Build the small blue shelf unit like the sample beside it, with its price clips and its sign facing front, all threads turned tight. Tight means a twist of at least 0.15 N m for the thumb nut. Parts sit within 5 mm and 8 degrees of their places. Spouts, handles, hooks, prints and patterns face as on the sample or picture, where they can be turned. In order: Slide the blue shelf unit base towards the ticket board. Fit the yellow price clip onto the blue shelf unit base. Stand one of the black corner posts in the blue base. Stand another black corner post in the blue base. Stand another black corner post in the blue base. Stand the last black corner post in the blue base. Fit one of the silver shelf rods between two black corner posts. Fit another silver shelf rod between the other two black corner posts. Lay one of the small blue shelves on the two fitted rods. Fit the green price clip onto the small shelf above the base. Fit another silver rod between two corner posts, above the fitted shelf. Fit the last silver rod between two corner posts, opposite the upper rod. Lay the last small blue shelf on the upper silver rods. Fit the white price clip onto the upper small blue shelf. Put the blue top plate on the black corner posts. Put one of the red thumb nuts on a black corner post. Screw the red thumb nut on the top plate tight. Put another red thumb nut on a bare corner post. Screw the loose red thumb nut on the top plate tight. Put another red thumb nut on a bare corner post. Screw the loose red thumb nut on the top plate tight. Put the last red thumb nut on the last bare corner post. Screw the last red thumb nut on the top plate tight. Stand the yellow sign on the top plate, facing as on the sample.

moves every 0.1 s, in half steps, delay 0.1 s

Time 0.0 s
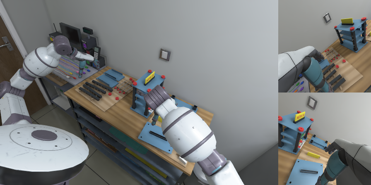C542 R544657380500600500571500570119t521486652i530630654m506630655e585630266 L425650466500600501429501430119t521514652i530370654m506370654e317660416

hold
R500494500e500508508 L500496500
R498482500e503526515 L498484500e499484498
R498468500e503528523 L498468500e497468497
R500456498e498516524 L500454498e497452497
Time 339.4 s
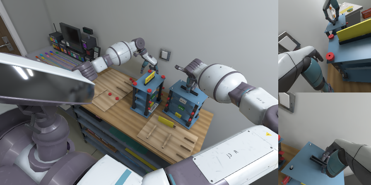C542 R597657437500600501569500573018t521538653i533576655m509577654e606579306 L534671502500600500401500514074t521506653i521379655m509445592e431629433

Rt500491500i500505500m500504500
Rt501494501
hold
R500488500
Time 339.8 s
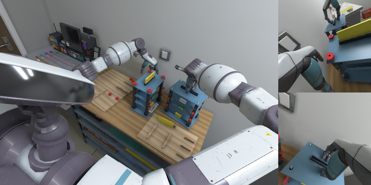C542 R597657437500600501569500572034t521529653i533584654m509583654e606579306 L534671502500600500401500514074t521506653i521379655m509445592e431629433

R500468500e497480495
R498452500t500503500e496472493
R496448499t500505499
R498460500
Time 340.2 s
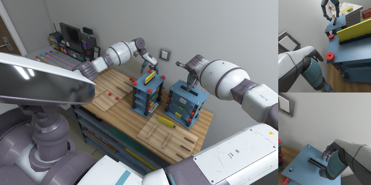C542 R596650437500600501569500573034t522529654i533584654m509583654e606576306 L534671503500600500401500514074t521506653i521379655m509445592e431630433

R500482500500500500500
hold
hold
hold
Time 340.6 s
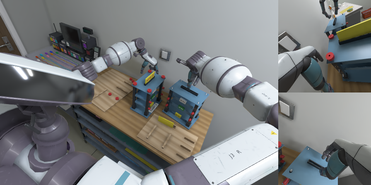C542 R596646437500600501569500573031t522532653i533584654m509583654e606574305 L534671502500600500401500514074t521506653i521379655m509445592e431630433

hold
hold
R500498500
hold
hold
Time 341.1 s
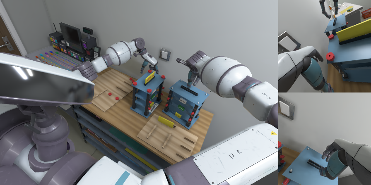C542 R596646437500600501569499573031t522532653i533584654m509583654e606574305 L534671502500600500401500514074t521506653i521379655m509445592e431629433

hold
L496468493
L491432486
L488404481
L487400476
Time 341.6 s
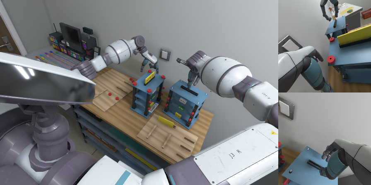C542 R597646437500600501569500573031t522532653i533584654m509583654e606574305 L533664501500600500401500514074t521506653i521379655m509445592e428628434

L485396476e477458511
L487394478e481452510
R500500500 L489394479e488452507
L487398478e492454506
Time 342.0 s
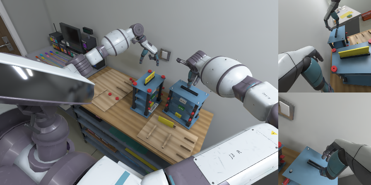C542 R596646437500600501569499573031t522532653i533584654m509583654e606574305 L530642496500600500401500514074t521506653i521379655m509445592e423619436

L488410481
L492428484
L496462491
hold
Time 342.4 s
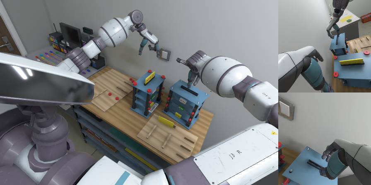C542 R596646437500600501569499573031t522532653i533584654m509583654e606574305 L528623492500600500401500514074t521506653i521379655m509445592e422611437

hold
hold
L500498500
hold
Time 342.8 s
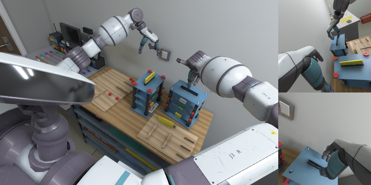C542 R596646437500600501569500573031t522532653i533584654m509583654e606574305 L528621492500600500401500514074t521506653i521379655m509445592e422610437

hold
hold
hold
hold
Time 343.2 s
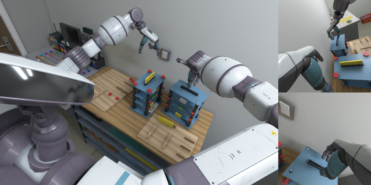C542 R596646437500600501569499573031t522532653i533584654m509583654e606574305 L528621492500600500401500514074t521506653i521379655m509445592e422610437

hold
B500498495
B501492482
B502484465
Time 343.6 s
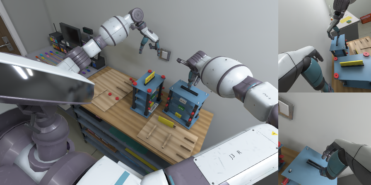C542 R598646436500600501570499572031t522532653i533584654m509583654e606574304 L530621491500600499401500515074t521506653i521379655m509445592e423610437

B502476449
B502471439
B502470437
B502474444
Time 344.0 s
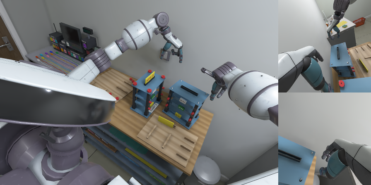C542 R630646405500600501580500560031t522532653i533584654m509583654e616574278 L572622470500600499405500530074t521506653i521379655m509445592e452610434

B501480456
B501488473
hold
hold
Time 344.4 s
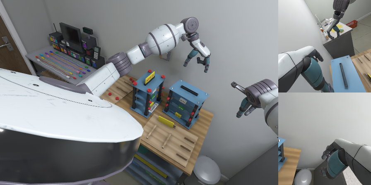C542 R650646379499600502586499551031t522532653i533584654m509583654e622574250 L599621450499600500409499541074t521506653i521379655m509445592e482610427

hold
hold
hold
hold
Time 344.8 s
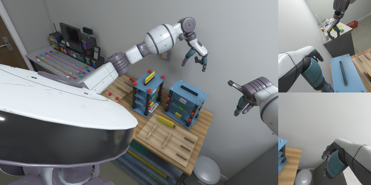C542 R648646382500600501586499551031t522532653i533584654m509583654e622574251 L597621453500600499409500540074t521506653i521379655m509445592e481610428

hold
hold
hold
R500500502 Li501499500m500500501
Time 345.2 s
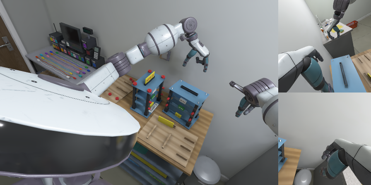C542 R649646381500600501586499551031t522532653i533584654m509583654e622574251 L598621452500600500409500541074t521506653i521379655m509445592e481610428

Lt500501500i503498500m499500510
Lt500504500i507495500m498488536
Lt500506499i508493499m499455556
Lt501506499i508494499m501428549
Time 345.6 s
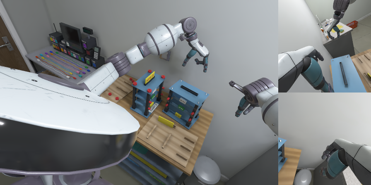C542 R649646381500600501586499551031t522532653i533584654m509583654e622574251 L598621452500600500409500541080t521509653i526374654m507442616e481610428

Li506497499m502445527
Li504497499m502467504
Lm501486500
hold
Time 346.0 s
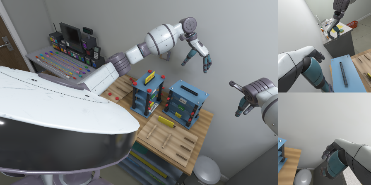C542 R649646381500600501586499551031t522532653i533584654m509583654e622574251 L598621452500600500409500541118t522513652i533374655m509377655e481610428

hold
hold
R494510490500488500500 L474480504500492500500t500493502i500501500m500502500
R488522481500476500500 L447460508500484500500t500490502i500505500m500506500
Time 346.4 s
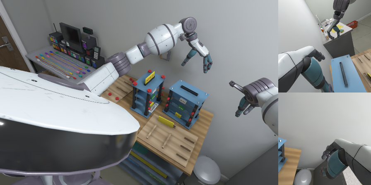C542 R649646381500600501586499552031t522532653i533584654m509583654e622574251 L598621452500600500408500540119t522513652i533373655m509370655e481610428

R484530472500468500500 L419446511500478500500t500487501i501507500m500509500
R480532471500464500500 L407446513500476500500t499489500i501505499m500511500
R481536469500462500500e504520450 L398456515500474500500t499491499m500511500
R483536469500460500500 L397468517498472500500t499491500i500504499m500511500
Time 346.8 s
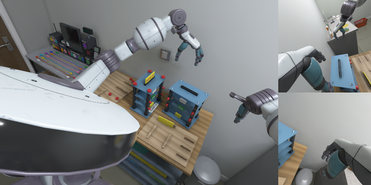C542 R645653375500600501570499571031t522532653i533584654m509583654e623579242 L580610454500600500403500524097t522499654i534383656m509381655e466610433

R483536469500460500500 L394482520498470500500t500490500i500507499m500511500e388504521
R483538469500462502500 L393496520500470500500t500489500i500509500m500511500
R483536469500462502500 L391510517500472500500t500490500i500509500m500511500
R483536469500462502500 L393522516498472500500t500491500i500510500m500511500
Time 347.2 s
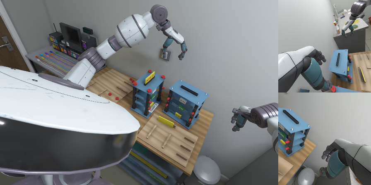C542 R642660368500600500547499588031t522532653i533584654m509583654e624583232 L557607458501600501400500502074t521487653i534391655m509394655e442611438

R483536469500460500500 L397534517498472501500t500491500i500510500m500511500
R482536471500460500500e499522471 L402544516498472501500t500492500i500510500m500512500
R484534472500462502500e498518473 L404554514500474500500t500492500i500510500m500512500
R484534472500464502500 L406558515500474500500t500491500i500511500m500506500
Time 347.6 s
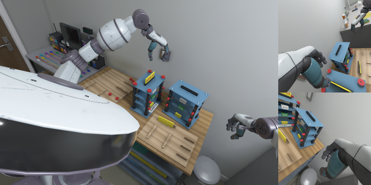C542 R638668362501600501519499598031t522532653i533584654m509583654e623589225 L535615461501600500402501481051t521477653i534403655m509408655e417616437

R486532472500468502500 L408566515498474501500t500498500i500506500m500505500e387502473
R489522479500474500500 L412566514498476500500t500497500i500506500
R495514488500484500500 L417570513500478500500t500498499i500503499m500503499
R499504498 L419574513500478500500t501488498i499507499m500506498
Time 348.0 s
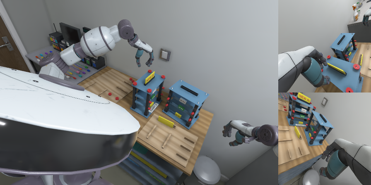C542 R635674357501600501498499600031t522532653i533584654m509583654e623594220 L516629464501600500407501463038t521472654i534413655m509415655e392617431

L423580512500478500500t500498500i500502500m500500499
L425584511500480500500t501495499i500503499m500502499
L430586510500482500500t500504501i501498500m500497501
L434588509500482500500m500498501
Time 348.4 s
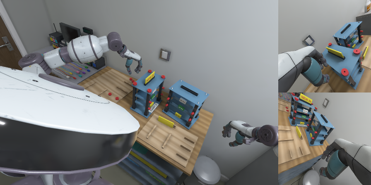C542 R635674357501600501497499600031t522532653i533584654m509583654e623595220 L500646466501600501414501449028t522466653i533417654m509417653e372614422

L440592508500484500500i500498501
L444594509500484500500
L447598508500486500500
L449598508500486500500
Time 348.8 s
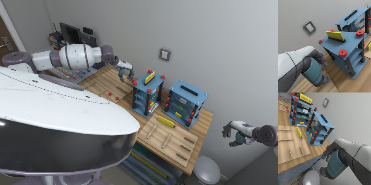C542 R635674357500600501497499600031t522532653i533584654m509583654e623595220 L487666468501600501421501439033t522469653i534415655m509415654e359609414

L449600506500486500500
L451600507500486500500
L453600507500488500500
L457598506500488500500
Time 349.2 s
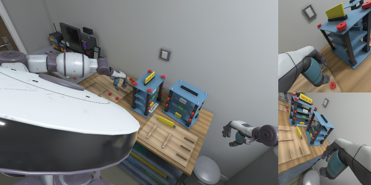C542 R635674357500600501497499600031t522532653i533584654m509583654e623595220 L477687470501600501427501432033t522469653i534415655m509415655e354605410

L466588504500490500500
L479570503502494500500
L489538502
L496514499
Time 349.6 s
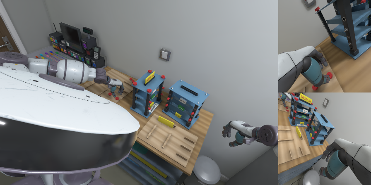C542 R635674357500600501497499600031t522532653i533584654m509583654e623595220 L470704471501600501431501427033t522469653i534415655m509415655e354606409

L500500500
hold
hold
hold
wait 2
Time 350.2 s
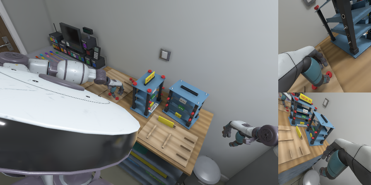C542 R635674357500600501497499600031t522532653i533584654m509583654e623595220 L470705471500600501431501427033t522469653i534415655m509415655e354607409

hold
R500502498
hold
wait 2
L498518500
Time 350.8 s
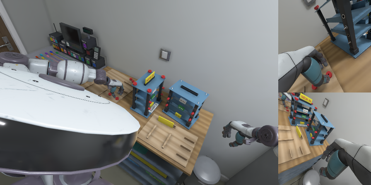C542 R635674356500600501497499600031t522532653i533584654m509583654e623595220 L470705471500600501431501427033t522469653i534415655m509415655e354607409

L496534499
L496538499
L500530500
L500528500
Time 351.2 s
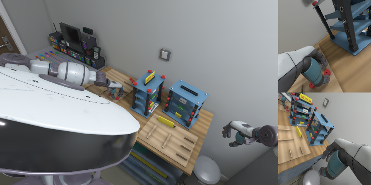C542 R635674356500600501497499600031t522532653i533584654m509583654e623595220 L470710471501600501431501427033t522469653i534415655m509415655e355609410

L500524500
L500514500
hold
hold
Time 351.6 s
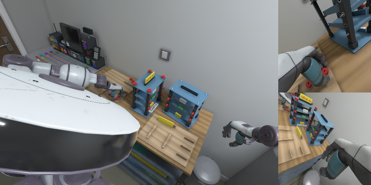C542 R635674356500600501497499600031t522532653i533584654m509583654e623595220 L470714471501600501431501427033t521469653i534415655m509415655e356611411

Lt500501500
Lt500498500i500502500m500502500
Lt500495500i500506500m500505500
hold
Lt500495500i500506500m500505500
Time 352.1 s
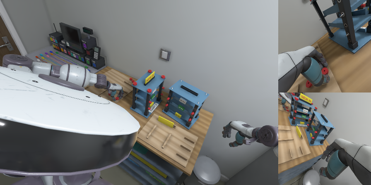C542 R635674356500600501497499600031t522532653i533584654m509583654e623595220 L470714471500600501431501427029t521468653i534418655m509418655e356611411

Lt500495500i500506500m500505500
Lt500494500i500506500m500505500
Lt500499500i500506500m500505500
Lt500495498i500502499m500501499
